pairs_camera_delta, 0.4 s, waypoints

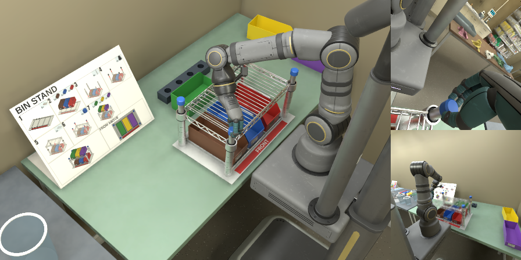R 111 -3 1235, -1 67 74, 32 71 -63, 18, tips 12 23 104, 18 54 105, 3 54 105. Base. Camera 1146, 1 -67 -74

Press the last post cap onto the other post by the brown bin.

position x=+0 y=+9 z=+10 rotation rx=+0.0 ry=+0.3 rz=+0.4 grip=-16 thumb thumb_x=+3 thumb_y=+29 thumb_z=-12 index index_x=-1 index_y=-19 index_z=-7 middle middle_x=+0 middle_y=-10 middle_z=-4 | base forward=+0 left=+0 turn_left=+0.0
